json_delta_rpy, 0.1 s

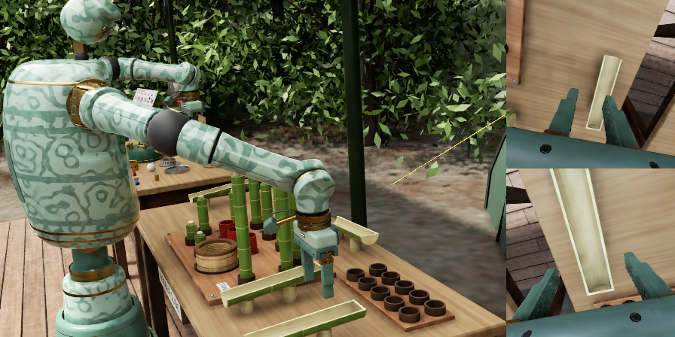R 406 -657 139, 1 1 -100, 1 100 1, 82. L 419 382 285, 0 0 -100, -5 100 0, 32. Base. Camera -51 -1723 660, 30 93 -23, 94 -32 -8

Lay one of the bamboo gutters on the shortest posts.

{}
